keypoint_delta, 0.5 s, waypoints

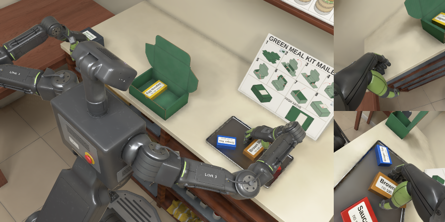R 421 1207 844, 0 100 0, -71 0 71, 72, tips 15 3 125, 21 90 126, 4 90 126, -12 91 122, -27 93 108. L -338 1083 1251, 1 100 -1, -66 0 -75, 70, tips 15 -4 125, 21 -89 125, 4 -89 125, -13 -89 122, -27 -88 110. Base. Camera 2084, 3 76 65, 100 -5 0

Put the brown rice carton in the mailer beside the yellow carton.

R500500500475500525525500475t500517499i500484499m500485499r500485500l500482501 L500500500497500497503500504t500500500i500500500m500500500r500500500l499496499 B500500500
